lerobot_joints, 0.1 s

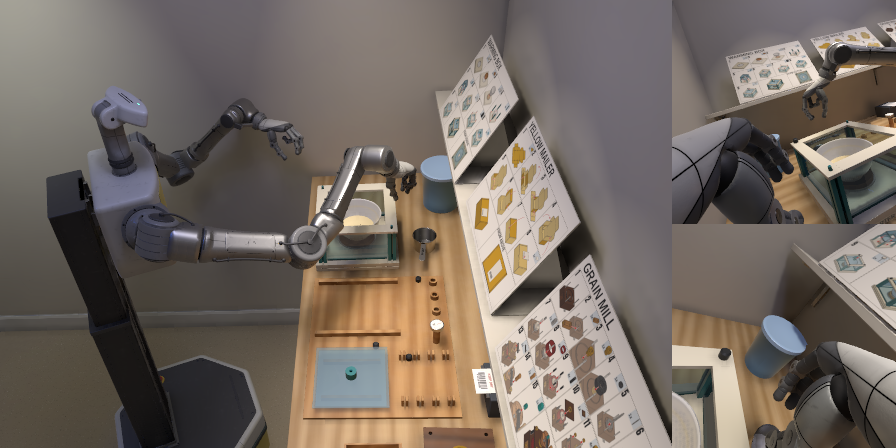R joints 67 25 -37 71 47 -73 18, 842 -88 222, 5 3 -100, 90 43 6, 32, tips 15 26 134, 26 74 136, 6 75 136, -11 43 71. L joints 16 43 7 128 72 -69 13, 589 265 236, 19 -53 -83, -81 40 -44, 40, tips 14 -23 134, 26 -79 135, 7 -79 135, -11 -43 71. Torso joints 771. Base. Camera 139 -1575 1432, 24 74 -63, 93 -35 -6
{"right_j1.pos": 67.1, "right_j2.pos": 25.3, "right_j3.pos": -36.6, "right_j4.pos": 70.9, "right_j5.pos": 46.9, "right_j6.pos": -73.0, "right_j7.pos": 18.2, "right_grip.pos": 31, "right_thumb_x.pos": 14.6, "right_thumb_y.pos": 26.5, "right_thumb_z.pos": 134.1, "right_index_x.pos": 25.8, "right_index_y.pos": 74.3, "right_index_z.pos": 135.5, "right_middle_x.pos": 6.4, "right_middle_y.pos": 74.6, "right_middle_z.pos": 135.5, "right_ring_x.pos": -10.6, "right_ring_y.pos": 43.3, "right_ring_z.pos": 71.2, "left_j1.pos": 16.3, "left_j2.pos": 42.6, "left_j3.pos": 6.8, "left_j4.pos": 127.6, "left_j5.pos": 72.3, "left_j6.pos": -68.6, "left_j7.pos": 13.2, "left_grip.pos": 39, "left_thumb_x.pos": 14.0, "left_thumb_y.pos": -22.7, "left_thumb_z.pos": 134.1, "left_index_x.pos": 26.1, "left_index_y.pos": -78.7, "left_index_z.pos": 135.5, "left_middle_x.pos": 7.0, "left_middle_y.pos": -79.0, "left_middle_z.pos": 135.3, "left_ring_x.pos": -10.6, "left_ring_y.pos": -43.4, "left_ring_z.pos": 71.1, "t1.pos": 771.4, "forward.pos": 0.0, "left.pos": 0.0, "turn_left.pos": 0.0}

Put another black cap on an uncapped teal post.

{"right_j1.pos": 62.6, "right_j2.pos": 28.9, "right_j3.pos": -35.3, "right_j4.pos": 74.6, "right_j5.pos": 45.3, "right_j6.pos": -73.4, "right_j7.pos": 20.0, "right_grip.pos": 31, "right_thumb_x.pos": 14.5, "right_thumb_y.pos": 25.8, "right_thumb_z.pos": 134.3, "right_index_x.pos": 25.8, "right_index_y.pos": 75.0, "right_index_z.pos": 136.0, "right_middle_x.pos": 6.4, "right_middle_y.pos": 74.5, "right_middle_z.pos": 135.1, "right_ring_x.pos": -10.6, "right_ring_y.pos": 43.6, "right_ring_z.pos": 71.1, "left_j1.pos": 16.4, "left_j2.pos": 42.6, "left_j3.pos": 6.8, "left_j4.pos": 127.6, "left_j5.pos": 72.2, "left_j6.pos": -68.6, "left_j7.pos": 13.2, "left_grip.pos": 39, "left_thumb_x.pos": 14.1, "left_thumb_y.pos": -23.4, "left_thumb_z.pos": 134.3, "left_index_x.pos": 26.1, "left_index_y.pos": -78.7, "left_index_z.pos": 135.5, "left_middle_x.pos": 6.9, "left_middle_y.pos": -78.8, "left_middle_z.pos": 135.1, "left_ring_x.pos": -10.6, "left_ring_y.pos": -43.5, "left_ring_z.pos": 70.8, "t1.pos": 771.5, "forward.pos": 0.0, "left.pos": 0.1, "turn_left.pos": 0.0}
